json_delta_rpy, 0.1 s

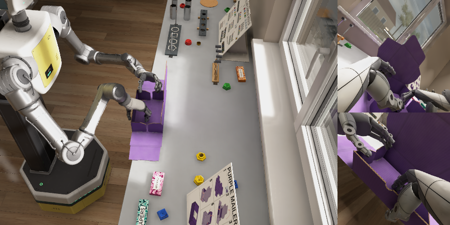R 529 -38 806, -6 -2 -100, 97 25 -6, 66, tips 12 11 134, 25 92 136, 6 94 136, -11 92 132. L 565 97 878, 5 -99 -9, -97 -3 -24, 72, tips 12 -8 134, 25 -95 135, 6 -96 135, -11 -96 131. Base. Camera 785 -1111 2056, -6 67 -74, 99 11 2

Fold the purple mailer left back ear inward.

{"right": {"position": {"x": -0.6, "y": 0.0, "z": 20.4}, "rotation": {"roll": 0.7, "pitch": -2.5, "yaw": 0.0}, "grip": 0.65, "middle": {"middle_x": 0.0, "middle_y": -1.4, "middle_z": -0.6}}, "left": {"grip": 0.79, "thumb": {"thumb_x": 0.1, "thumb_y": 1.2, "thumb_z": -0.1}, "index": {"index_x": 0.0, "index_y": -1.2, "index_z": 0.0}, "middle": {"middle_x": 0.0, "middle_y": -1.1, "middle_z": 0.0}, "ring": {"ring_x": 0.1, "ring_y": -1.0, "ring_z": 0.5}}}
